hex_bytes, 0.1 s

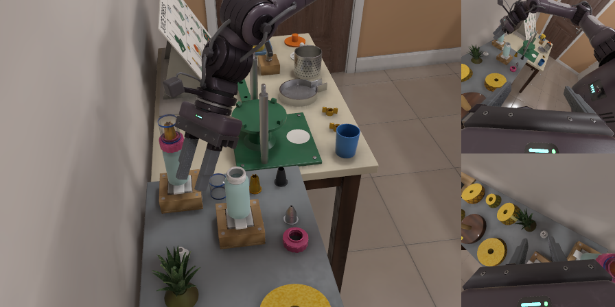R -97 523 554, -34 81 -48, -68 14 72, 42. L 246 316 243, -9 50 86, 86 -40 32, 110. Camera 1497, -4 65 76, 100 6 0

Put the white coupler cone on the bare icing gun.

80482D9317DE75879D9E08007FF800800800800000
